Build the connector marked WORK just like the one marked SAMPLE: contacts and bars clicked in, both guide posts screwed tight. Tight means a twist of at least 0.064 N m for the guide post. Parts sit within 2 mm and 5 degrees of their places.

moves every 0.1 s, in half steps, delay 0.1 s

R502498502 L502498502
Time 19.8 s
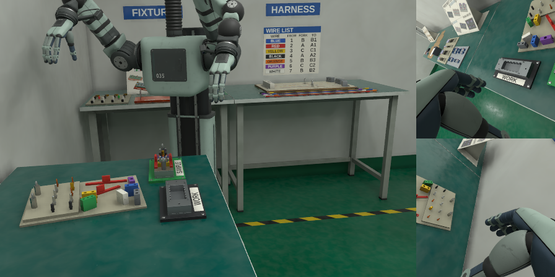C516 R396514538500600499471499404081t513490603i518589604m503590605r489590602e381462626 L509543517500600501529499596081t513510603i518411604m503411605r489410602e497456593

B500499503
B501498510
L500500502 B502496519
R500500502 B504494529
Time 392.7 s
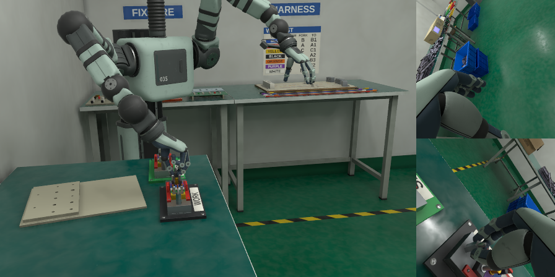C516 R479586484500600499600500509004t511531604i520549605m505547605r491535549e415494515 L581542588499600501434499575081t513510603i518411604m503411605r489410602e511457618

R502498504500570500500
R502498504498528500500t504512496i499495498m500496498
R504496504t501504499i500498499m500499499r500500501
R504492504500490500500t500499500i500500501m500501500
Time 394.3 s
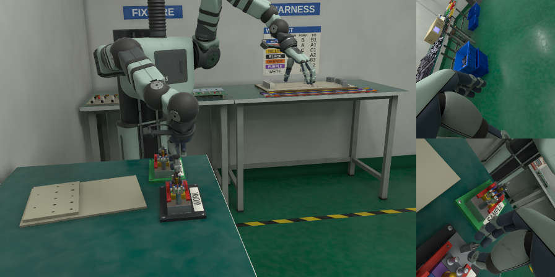C516 R480583484501600499469501595015t512526605i520553605m505553605r491534555e447511516 L581543588500600501434499575081t513510603i518411604m503411605r489410602e510457619

R498514504500430500500
Rt500502500m500499500
Rt500505500m500495500
Rt500505500
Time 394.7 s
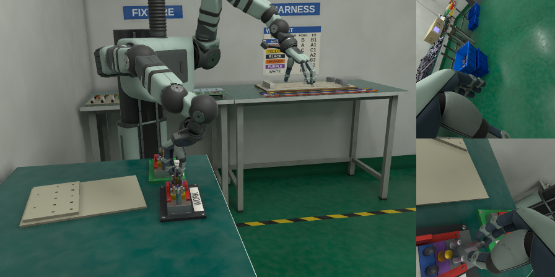C516 R480586484501600499433501574014t512526605i520553605m505552605r491534555e455517519 L581543588499600500434499575081t513510603i518411604m503411605r489410602e510457619

Rt500505500m500495500
R498500504500510500500t500505500m500495500
R498500504500550500500t500505500m500494500
R498500502500594500500t500501499m500498499
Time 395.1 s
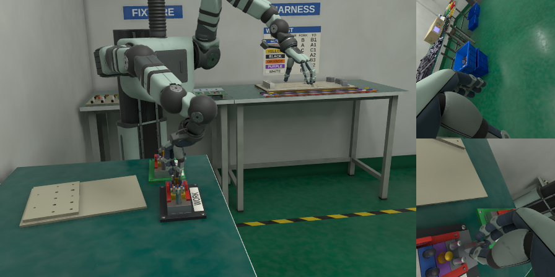C516 R480586484501600499438501578007t513531605i520553605m505547606r491534555e455517519 L581543588499600500434499575081t513510603i518411604m503411605r489410602e510457619

R496498502500614500500t501507497i499497499m500498498
R496498502500618500500t502512495i499494498m500495496r500500498
R496498504498620500500t503516494i499492498m500493497
R496498506498620500500m500495498r500500497
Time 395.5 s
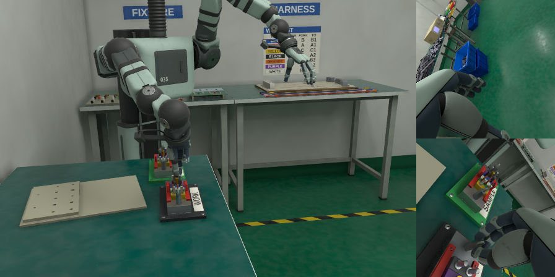C516 R480586483500600499515501599002t511533604i520552605m505544604r491534554e443511514 L581543588499600501434499575081t513510603i518411604m503411605r489410602e510457619

R496498508500620500500i499493498m500498499
R498498508500620498500r500500498
R498498508500620498500t505515494r500500498e405456509
R498498508500620500500r500500498e413464513
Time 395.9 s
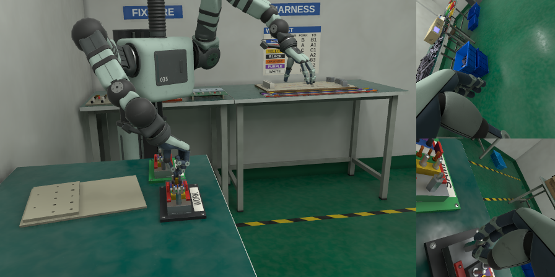C516 R479586483500600499586501552001t510533604i520550605m505542603r491534552e424498513 L581542588499600501434499575081t513510603i518411604m503411605r489410602e510457619

R500498508500620500500e433474514
R502498508500612500500t506515495r500501498e457478514
R504496508498572500500e484488507
R504496508498528500500
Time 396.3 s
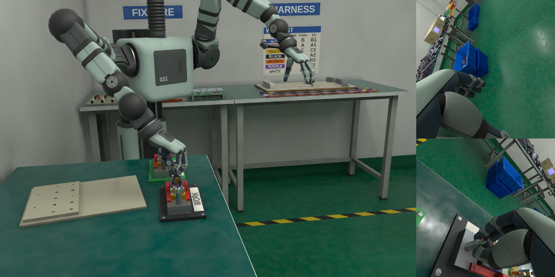C516 R478586483499600499596500473001t510533604i520551605m505543603r491534549e409492516 L581542588500600501434499575081t513510603i518411604m503411605r489410602e511457619

R506498506r500501498
hold
Rt505511496i499495499m499499500
R506494506500500500500t502504499i500498500m500499500r500500501
R506492506500494500500t500499500i500501500m500501500
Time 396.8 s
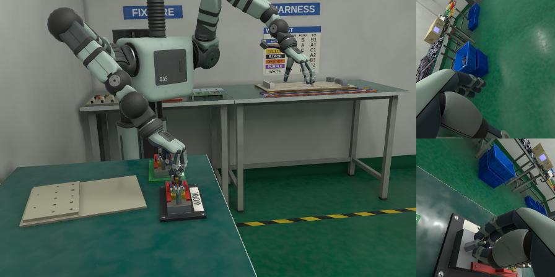C516 R478586483499600498595500468001t510533604i520551605m505543604r491535547e408491517 L581542588499600501434499575081t513510603i518411604m503411605r489410602e511457618

R506486506500452500500r500499501
R504478506500406498500t501500500i500501500m500502500
R504476506500382498500t501500500i500502500
R502480506500378500500t501498500i500504500m501504500
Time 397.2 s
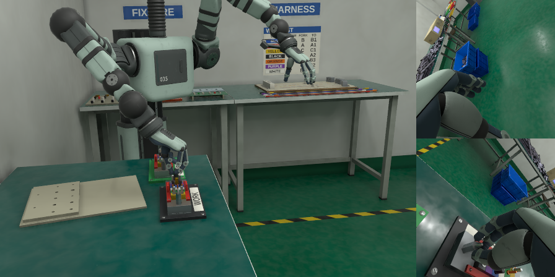C516 R479583484500600499599500511004t509531604i520552605m505544604r491535549e413492516 L581542588500600501434499575081t513510603i518411604m503411605r489410602e511457619

R502488502500378500500t501496500m501505500r500500501
R502494502502378500500t501495500i500502500m500506501r500500502
R500498504502378502500t502496500m500505501r500499504
R498500504500380502500t502498500i500499500r500499505
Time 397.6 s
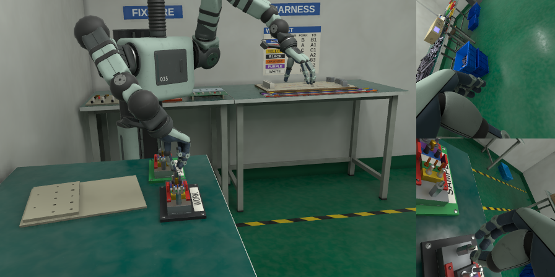C516 R480582484501600499554500584013t510527605i520555605m506550604r491534550e433502514 L581543588499600501434499575081t513510603i518411604m503411605r489410602e511457618

R498504504500380502500i500498500m500502501
R500508504500380500500r500500503
R500516504500380500500i500498500e581554526
R498520504500390502500
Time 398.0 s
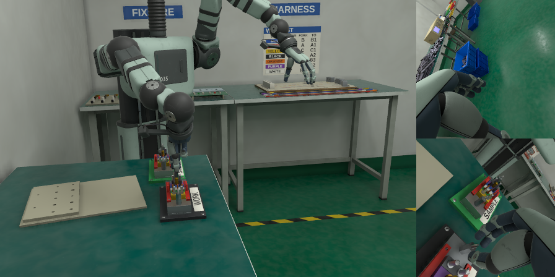C516 R480583484501600499469501595014t512526604i520554605m506552605r491533555e451514517 L581543588500600501434499575081t513510603i518411604m503411605r489410602e510456618

R498512504500432502500
R498504504500476500500t500502500i500499500m500498500
Rt500505500i500496500m500495500
Rm500495500
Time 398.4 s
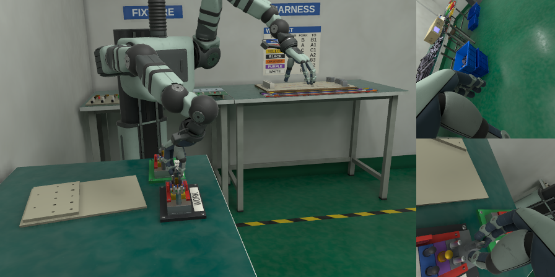C516 R480586484501600499433501574014t512526604i520553605m506552605r491534555e456516520 L581543588499600500434499575081t513510603i518411604m503411605r489410602e510456618

Rt500505500i500495500m500494500
R500498502500510500500t500502500i499499500m500499500
R500498502500550500500t501506498i499497499m499497498
R498500502498594500500t502512495i498494497m499494496r500500498
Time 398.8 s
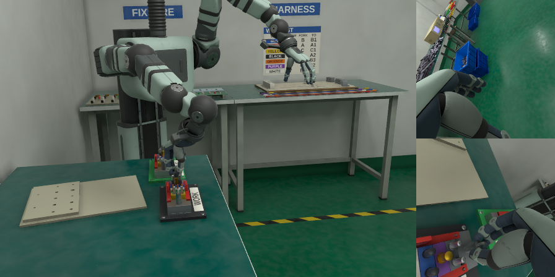C516 R480586484501600499435501576007t512530605i521550606m506549606r491534555e455516519 L581543588499600500434499575081t513510603i518411604m503411605r489410602e511456618

R496500502498614500500t502512495i498492497m499493496
R498498504500618500500t501509497i499494498m500495498r500500497
R498498504500618498500t502509497i499494498
R498498504500618498500t502511496i499494498r500500498
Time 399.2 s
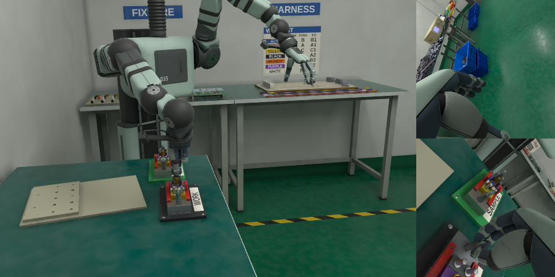C516 R480586484500600499516501599004t512531604i520550605m505546604r491534553e438507513 L581543588499600501434499575081t513510603i518411604m503411605r489410602e511456618

R498498506500618500500t502513495i499493497r500500498
R498498506498620500500t503514495m500496498r500500498
R500498506498620500500r500500498
R500498506500620500500i498494498r500501498e413470513
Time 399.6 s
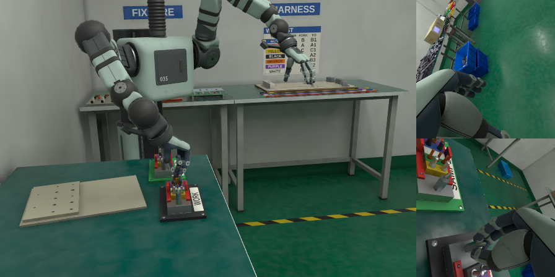C516 R479586483500600499580501560004t511531604i520549604m505546604r491534551e423498513 L581543588499600501434499575081t513510603i518411604m503411605r489410602e511456618

R500498506500618500500r500501498
R500498506498610500500
R502498506498570500500
R504498506500528500500t503511496i499495498m499497498r500501499
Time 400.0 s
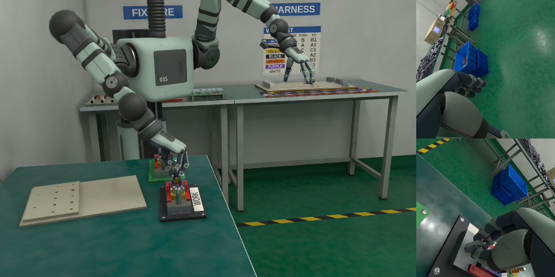C516 R478586483499600499598501479004t511531604i520549605m506546604r491535548e409492516 L581542588500600501434499575081t513510603i518411604m503411605r489410602e511457619

R504496506500504500500t501504499i500498499m500499499r500501500
R504490506500488500500t500499500i500501500m501500500r500500501
R504484504500448500500m501501500r500499501
R504478504500404498500t501499500i500501500
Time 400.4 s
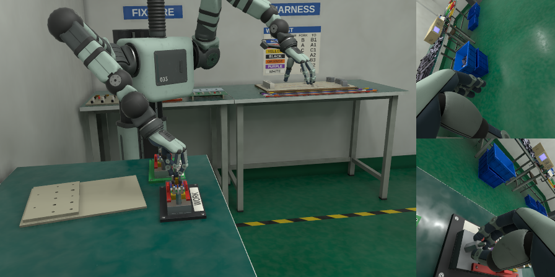C516 R478586484499600499595501469006t510530604i520550605m505547605r491535548e408491517 L581543588499600501434499575081t513510603i518411604m503411605r489410602e511457619

R502478504500382498500t501500500m500501500
R500482502500378500500t501498500i500503500m500504500r500500501
R500490500500378502500t501497500r500499503
R502496502500380502500i500501500m499504500r500499505
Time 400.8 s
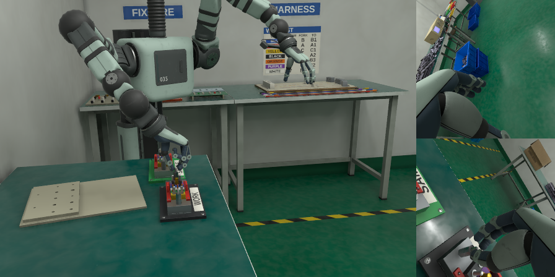C516 R479582484500600498590500544009t511529604i520551605m506549605r491534549e418494515 L581542588500600500434499575081t513510603i518411604m503411605r489410602e511457619

R502498504502380500500t501498500
R500498504502380500500r500500503
R498504504500380502500t501499500r500500502
R498510504500382502500e587560521
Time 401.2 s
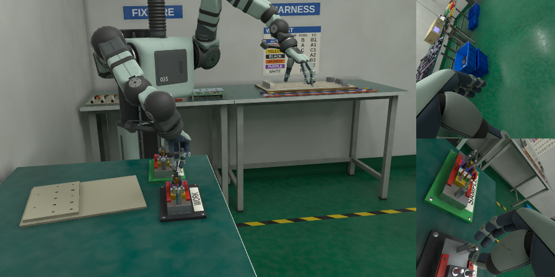C516 R480582484501600499523501597014t512526604i520552605m505553605r491533554e438505514 L581543588499600501434499575081t513510603i518411604m503411605r489410602e510457619

R498516504500382502500
R500520504500390500500
R500514504500430500500
Rt500501500i500501500m500499500
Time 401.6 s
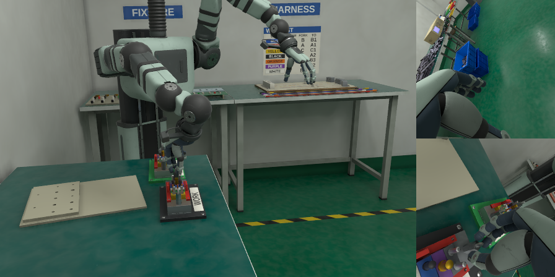C516 R480585484501600499442501581014t512526604i520552605m505553605r491533555e454515519 L581543588499600501434499575081t513510603i518411604m503411605r489410602e510457619

Rt500504500m500496500
Ri499501500
Rt500504500m500496500
R498498504500510500500t500504500i500501500m500496500
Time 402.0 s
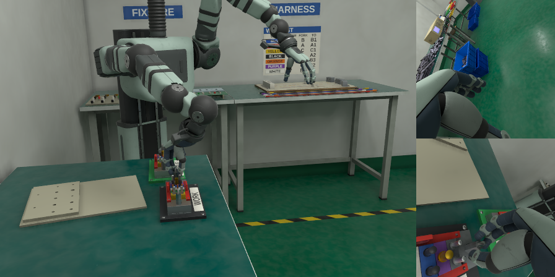C516 R480586484501600499433501574011t512528604i520554605m505550605r491533555e456516520 L581542588499600501434499575081t513510603i518411604m503411605r489410602e510457619

R498498504500550500500m500501500
R498498502500594500500t500503500i500501500
R496498502500616500500t500502499i500499500m500499499
R496498504500618500500t501506498i499497500m500495499r500501499
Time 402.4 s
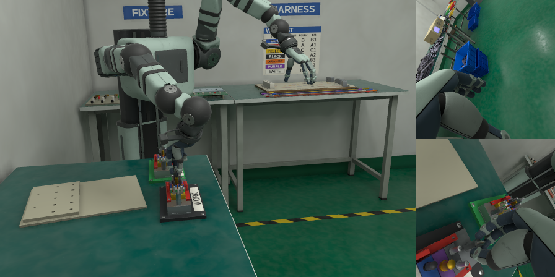C516 R480586484500600499473501596008t512531604i520555605m505550605r491533555e447513516 L581543588499600500434499575081t513510603i518411604m503411605r489410602e510457619

R496498504498618500500t502510496i499495499m500493498r500500497
R496498506498618500500t503513495i499494498m500494497
R496498506500620498500t504513495m500496498r500500498
R496498508500620498500i500495499m500497499r500500498
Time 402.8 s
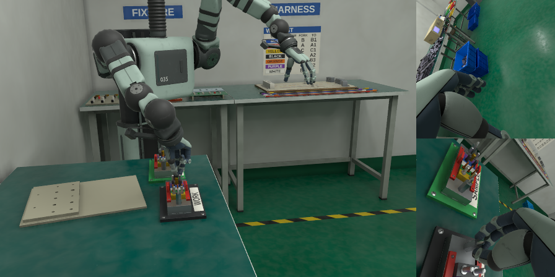C516 R480586483500600498546501589002t509533603i519552605m505544603r491534553e434504513 L581543588499600501434499575081t513510603i518411604m503411605r489410602e510457619

R498498508500620500500t506512496r500500498
R497498510500620500500t505512496r500500498e411470511
R499498510500620500500t505513496m500497499r500500498
R501498510500610500500i499495498m500496498r500501498
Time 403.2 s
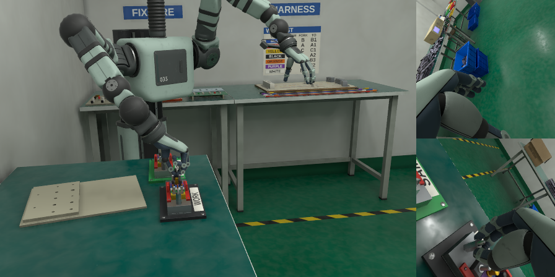C516 R479586483500600499598501521001t509534603i520551605m505543603r491534550e413495515 L581542588499600501434499575081t513510603i518411604m503411605r489410602e510456619

R503498510498570500500t506513495r500501498
R503498510498526500500
R504498508500504500500
Rr500501499
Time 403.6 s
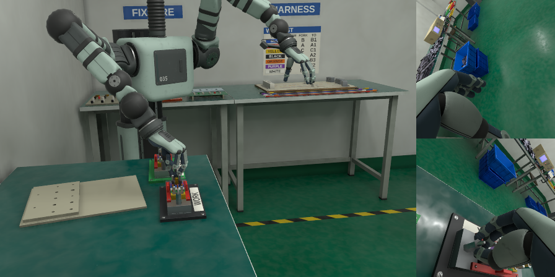C516 R478586483499600498595500468000t508534603i520550604m506543603r491535548e407492516 L581543588499600501434499575081t513510603i518411604m503411605r489410602e511456618

R504496508i499495499
R503494510500500500500t505508497i499497499m499499499r500500501
R505492510500494500500t505499500i499500500m500505501r500499504
R506484508500452500500t505493502i500502501m500509502r500499507
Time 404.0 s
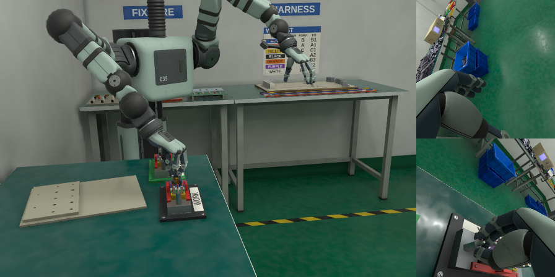C516 R478586483499600499594501467001t508534603i520551605m506544603r491535547e407492516 L581543588499600501434499575081t513510603i518411604m503411605r489410602e511456618

R504478508500406498500t505492502m500509502r500499507
R504476506500382498500t505494501m500507501
R500484502500378500500t502497500m500502500
R502490500500378500500t500499500
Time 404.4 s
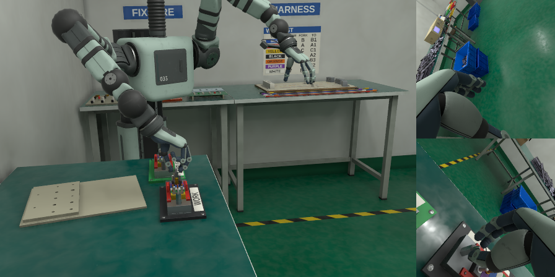C516 R479583484500600499598500521014t513526605i520553606m505553605r491534555e413493515 L581542589500600500434499575081t513510603i518411604m503411605r489410602e511456619

R502496502502378500500
R500498504502378502500t499501500
R498498506500378502500
R498502504500380500500
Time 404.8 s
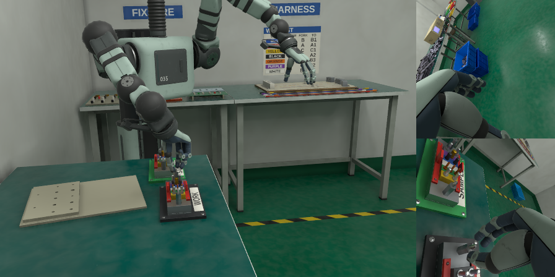C516 R480582484501600499534501594015t513525605i520553606m505553605r491534556e438505514 L581543588500600501434499575081t513510603i518411604m503411605r489410602e511456618

R500508504500382500500e587560521
R498518504500382502500
R500520504500388502500
R498512504500430502500
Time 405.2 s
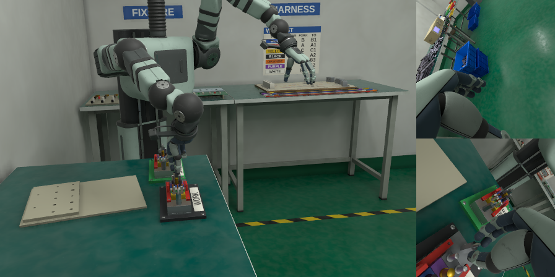C516 R480585484501600499450501586015t512526605i520553606m505553605r491534556e454515519 L581543588499600501434499575081t513510603i518411604m503411605r489410602e510457619

R498502504500476500500t500503500i500497500m500498500
Rt500506500i500499500m500495500
Rt500506500
Rt500506500m500495500
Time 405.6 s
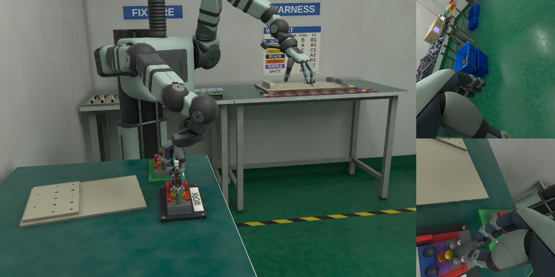C516 R480586484501600499433501574011t513528605i520552606m505551605r491534556e456515520 L581543588499600500434499575081t513510603i518411604m503411605r489410602e510457619

R498500502500510500500t500504498i500497499m500499499
R498500502500546500500t501509497i499494499m500496498r500500498
R498500504500584500500t501513494i499492497m499494496
R498498504500604500500t502512496i499493498m499494497r500500497
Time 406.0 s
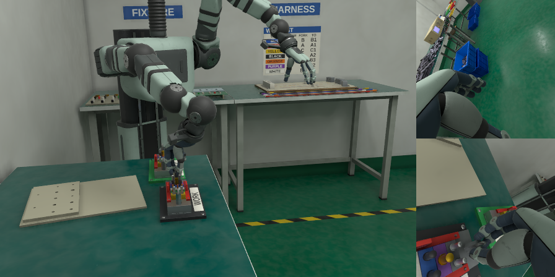C516 R480586484500600499444501583007t512531605i520551606m506550605r491534555e454516519 L581543588499600500434499575081t513510603i518411604m503411605r489410602e510457619

R498498504500600500500t502511496i499494498m500497498
R500498506500564500500t503512496i499494498r500500498
R500498506498524500500t503514495i498493498m500498500r500500498
Rt503516494i498492497m500497499r500500498
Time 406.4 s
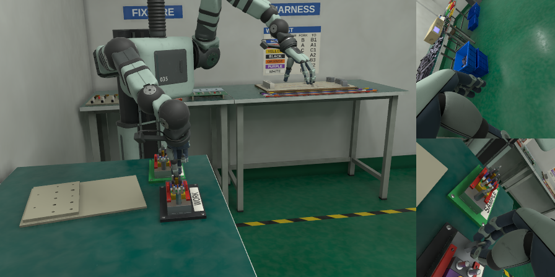C516 R480586484500600500505500600005t512531604i520550605m505547604r491534552e443511514 L581542588500600501434499575081t513510603i518411604m503411605r489410602e510457619

Rr500500498
R500498506500502500500t504517493m500496498r500500498
R500498506500516498500t504518493i498492497r500501498
R498498506498530498500r500501498
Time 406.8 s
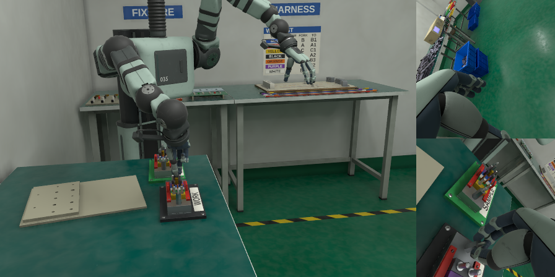C516 R480586484500600499509501600004t512531604i520549605m505547604r492534550e442510514 L581543588499600501434499575081t513510603i518411604m503411605r489410602e510457619

R498498506498536500500i498491497r500501498
R500498506500536500500
R500498506500536500500
R500498506500536500500
